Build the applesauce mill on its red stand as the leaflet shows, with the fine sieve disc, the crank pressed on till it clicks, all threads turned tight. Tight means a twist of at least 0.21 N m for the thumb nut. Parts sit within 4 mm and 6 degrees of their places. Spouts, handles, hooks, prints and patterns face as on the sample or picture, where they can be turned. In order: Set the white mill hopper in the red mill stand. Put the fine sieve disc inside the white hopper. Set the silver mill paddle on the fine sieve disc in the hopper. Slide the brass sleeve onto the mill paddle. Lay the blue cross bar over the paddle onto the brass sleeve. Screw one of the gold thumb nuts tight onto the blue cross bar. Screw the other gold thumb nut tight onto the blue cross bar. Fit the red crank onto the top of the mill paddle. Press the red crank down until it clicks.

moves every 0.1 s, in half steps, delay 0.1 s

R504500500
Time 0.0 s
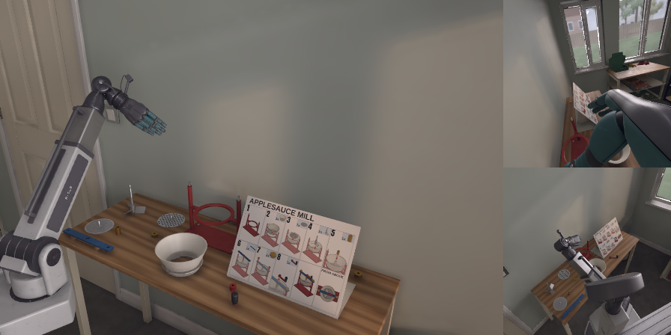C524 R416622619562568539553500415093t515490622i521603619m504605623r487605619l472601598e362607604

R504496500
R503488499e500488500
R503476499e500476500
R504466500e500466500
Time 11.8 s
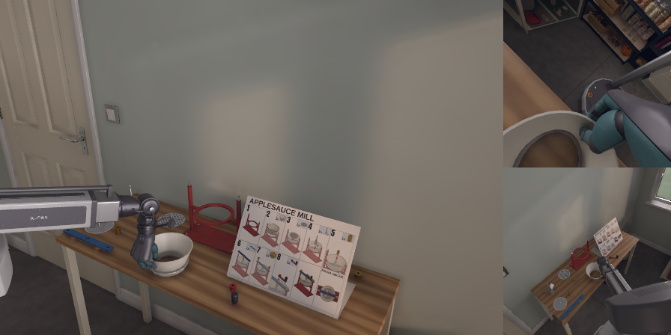C524 R416732554517591538463542417000t515543620i521554621m504555623r487552620l473556607e393670549

R500484500t508540470l500502500
R502466501r502492497
R505452503t508541469i498474486m502484491r502495498l500499500
R507442508i498473486r501498499
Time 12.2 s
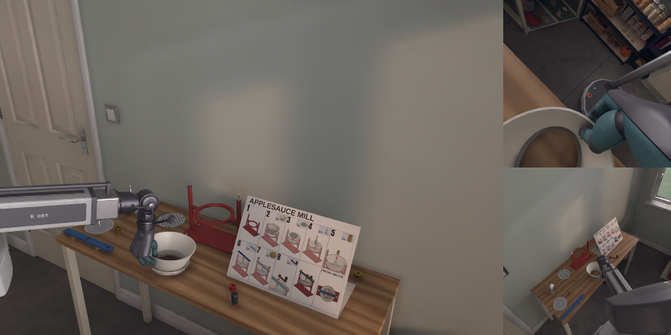C524 R416727554517591538463542417000t516543621i521554621m503552623r488546618l473557608e392667549

R514426518
R520412527t506542468m502486492r500501500l500498499
R528408535504502497500
R534414545507504494500r500498499l500498500
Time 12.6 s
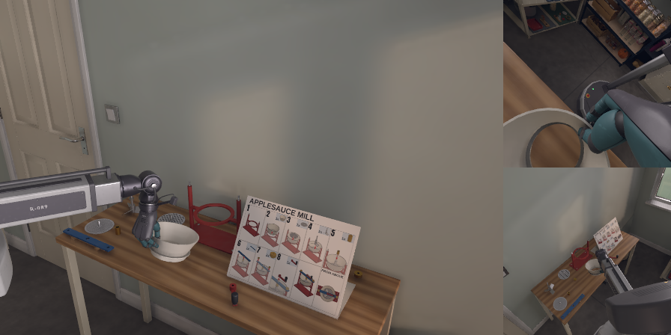C524 R419710558517591538463542417000t516542621i521554621m504552622r489546618l473554607e395654552

R542426557509504491500l500504501
R548440567510506487500
R552452573510508487500l501498500
R555462576510506487500l501498500
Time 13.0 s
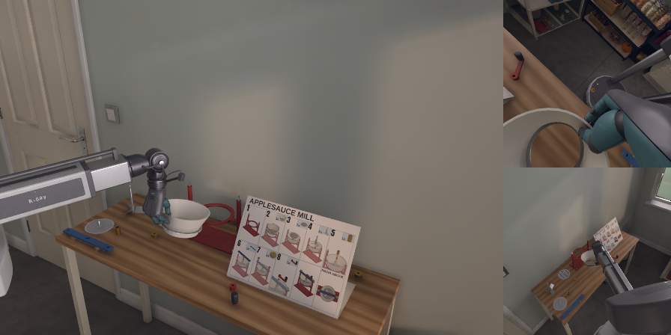C524 R429694571525587542462549421000t516542621i521554621m504552622r488544617l472557607e401640560

R558470580511506485500
R559476583511506485500l500498500
R561484582509506491500
R559494581507504494500
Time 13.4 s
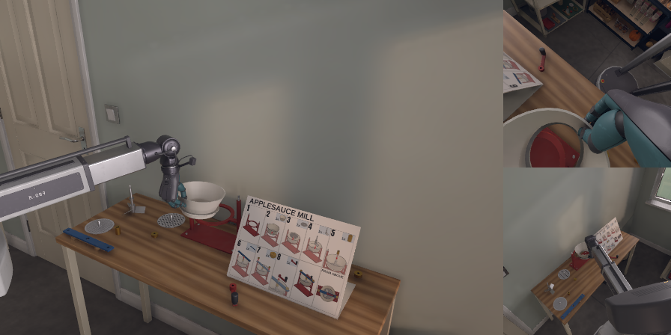C524 R442688589535581546464557427000t516542621i521554621m504552622r488544617l473553607e409634573

R550524568
R537550548t505542469m501486493l500498500
R521550525
R506536507
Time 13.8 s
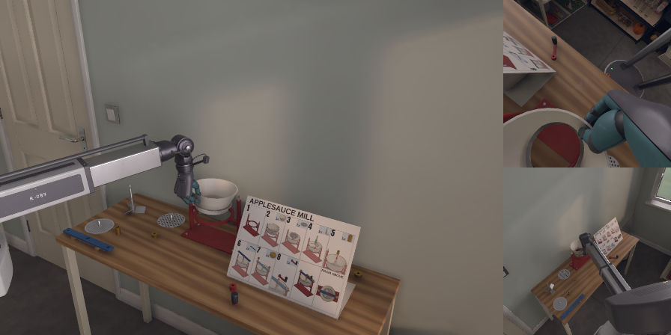C524 R452694603537580547463559428000t516542621i521554621m504552623r488544617l473551606e419638587

R499518497m501486492l500498499
R499504497
hold
hold
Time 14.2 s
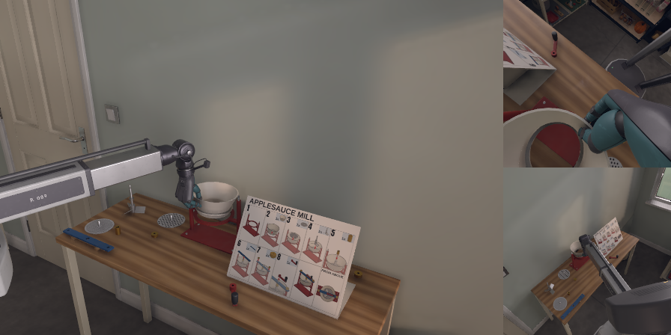C524 R452698603537580547464559428000t516542621i521554621m504552623r488544617l473549605e420642587

R501500498501500498500t504542469r501498499l500501501
hold
hold
hold
R500504491506500492500
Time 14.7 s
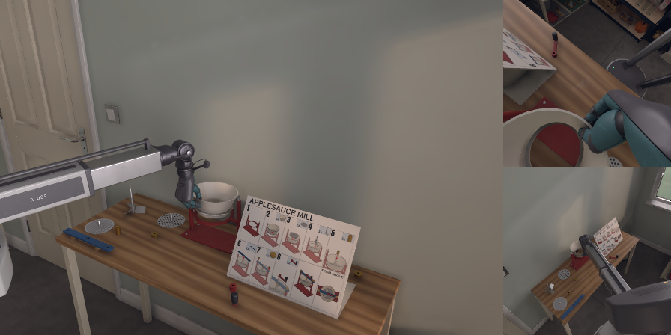C524 R452698603537580547464560428000t516542621i521554621m504552623r489544617l472550606e419642587

R498512486509500485500
R498518486508500488500
R500520491
R502520496
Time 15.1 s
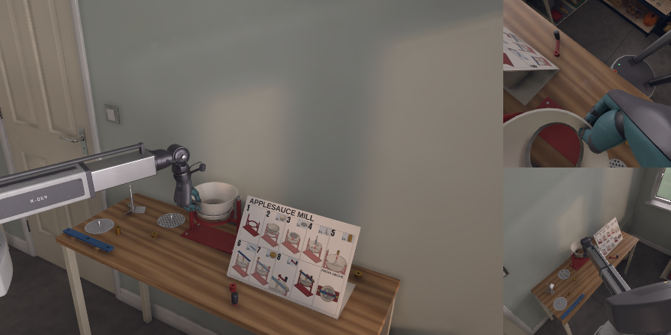C524 R451700601543575551468565431000t516542621i521554621m504552623r489544617l472550606e415645583

R500520500
R500520500
R501520498
R503516499
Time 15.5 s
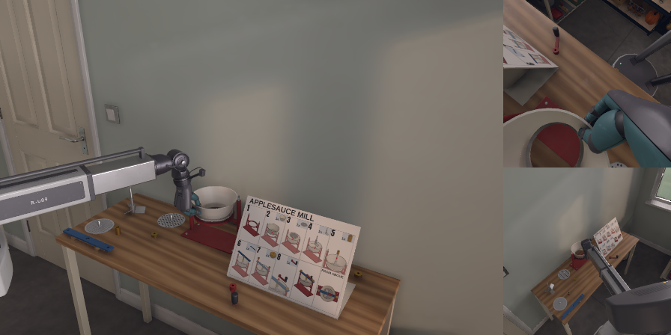C524 R451705601543574551469565431000t516542621i521554621m504552623r489544617l472550606e415649583

R503512499
hold
Rt504542469m501488493r500499499
hold
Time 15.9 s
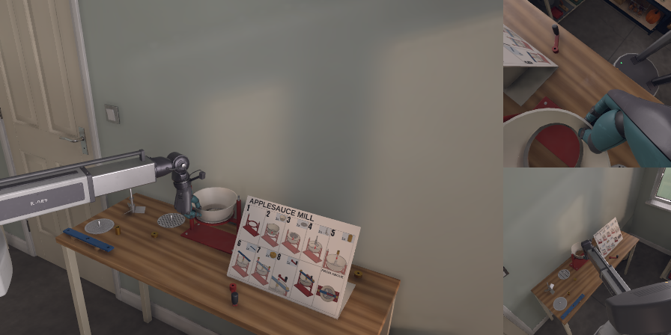C524 R451707600543574551469566431000t516542621i521553621m504552622r489544617l472550606e415651583

hold
hold
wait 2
R500496500
R500484500
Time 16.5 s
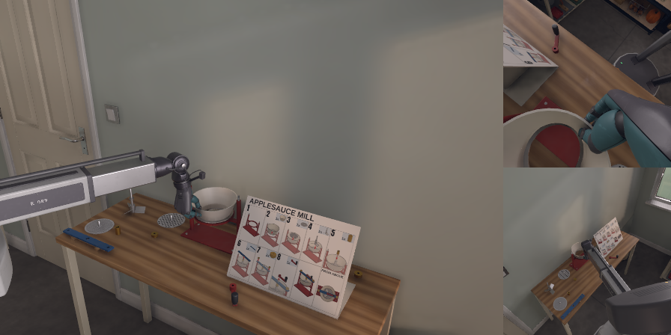C524 R452707600544574551469566431000t516542621i521553621m502551622r489544617l472550606e415651582

R502474501
R502470501
R500472500t503542470m504487493r500499500
R501474498
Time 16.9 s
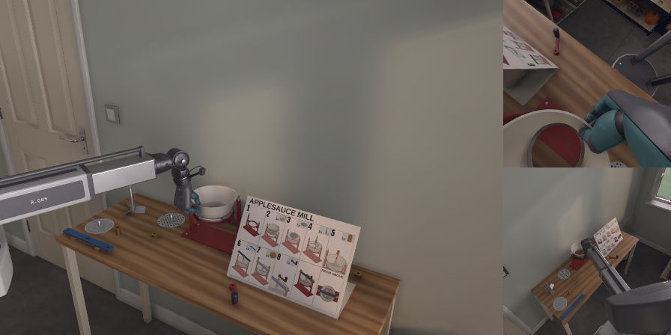C524 R451702601543575551469565431000t515542621i521554621m502551622r489545617l472550606e415647583

R503480499
R502488501
R502494501i498473485r500497499
hold
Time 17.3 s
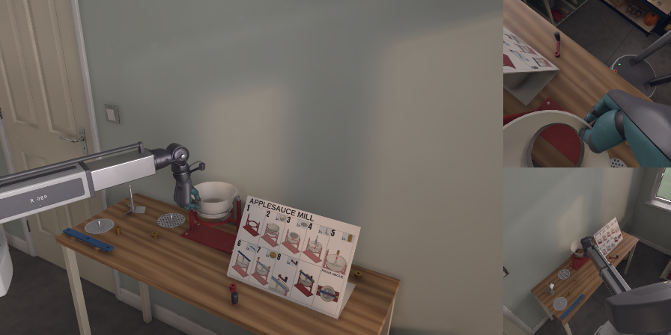C524 R451698601543575551469565431000t515542621i521554621m501552622r488545618l472550606e415643583

hold
hold
hold
R502510496503500499500
R503520495504500500500
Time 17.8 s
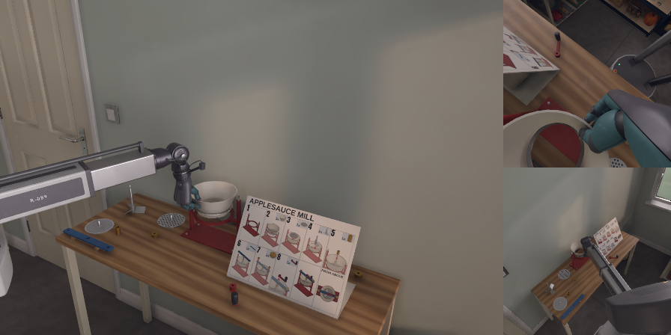C524 R452698601543575551469565431000t515542621i521553621m502552622r488545618l472550606e415643583

R503524495504500500500
R502522496
R501522498
R501522498t503542469i498472485m504486492r501499499
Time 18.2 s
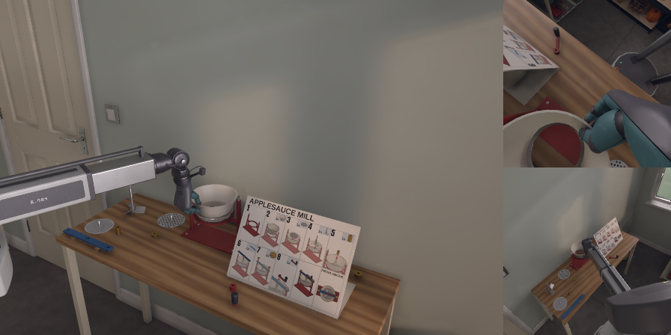C524 R452703600543573553469567433000t515542621i521553621m502552622r488545618l472550606e415647581

R503520499
R503514499
Rm503486493r501497498
hold
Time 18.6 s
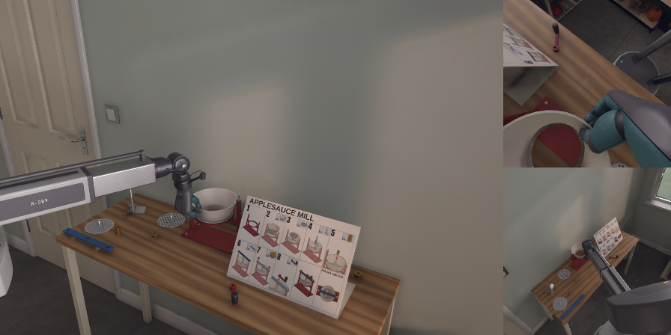C524 R452707600543573553469567433000t515542622i521553621m503552622r488545617l472550606e415651581

R502504501
Rt502542469i498473485m502487493r500499499
R503500499
hold
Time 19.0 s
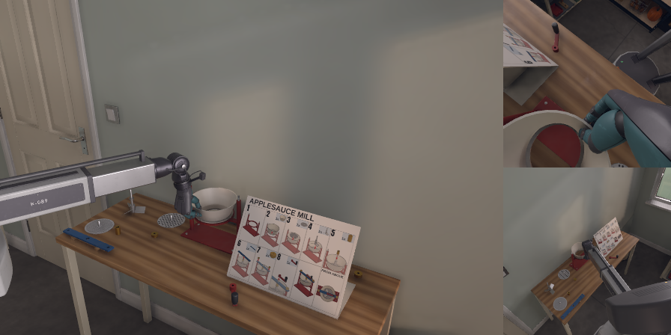C524 R452707600543573553469567433000t515542622i521553621m505552623r489545617l472550606e415651581

Rm500490494
hold
Rm499490495
hold
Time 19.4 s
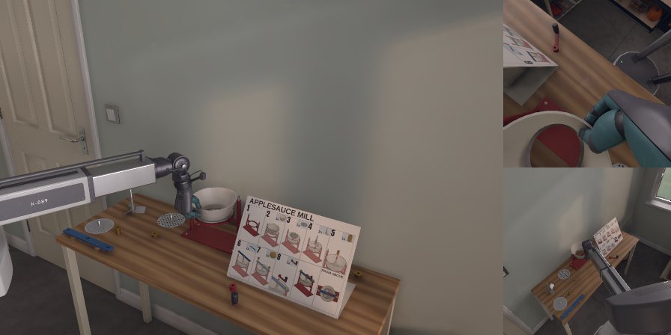C524 R452706600543573553469567433000t515542621i521553621m507553623r489545617l472550606e415651581

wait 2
Rt503540472i498474486
Rt499522489i499487495m499495498r500499500
Rt499500500i500501500m500501500r500501500
Rt500499500l500501500
Ri500501500
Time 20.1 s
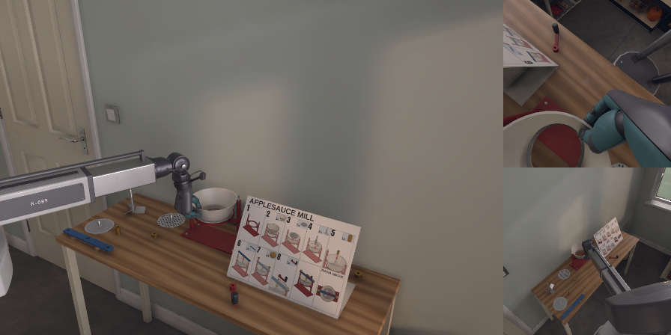C524 R452706600543573553469567433000t515540622i521553621m506553623r488546617l472550606e415651581

Rt500501499i500501500m501501500r500502500l500502500
Rt499500499i500501500m501502500r500502500l500502501
Rt499496499i500505501m501506500r500507501l499506501
Rt500492499i500510502m499509500r499511501l500511501
Rt500489500i500513502m498511500r499514502l500512501
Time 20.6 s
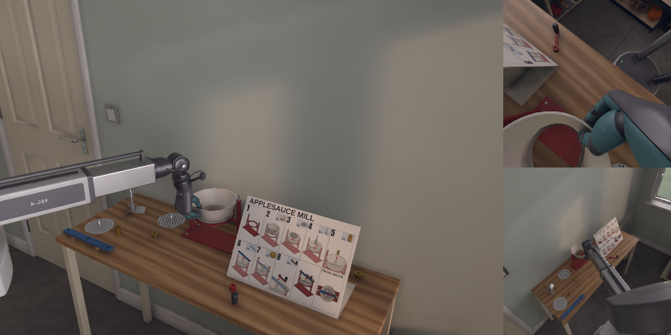C524 R452707600543573553469567433004t515538622i521556621m507556623r488549617l472553607e415651581

Rm498509500r500510501l501514500
Ri500504500m498505500r500511501l500510500
Rl500507500
hold
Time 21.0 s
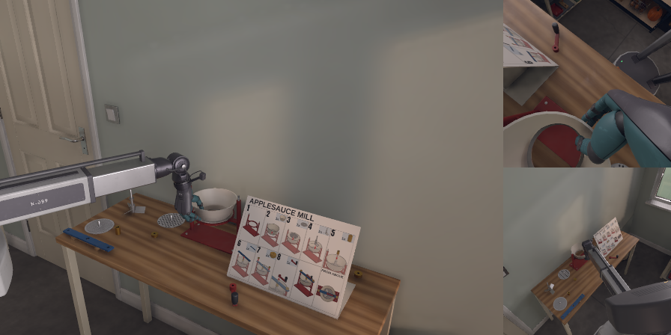C524 R452707600543573553469567433026t515527622i521568623m505568623r488564619l472569608e415651581

Rl500500499
R497486496l500500499
R492464489l500499500
R489448486
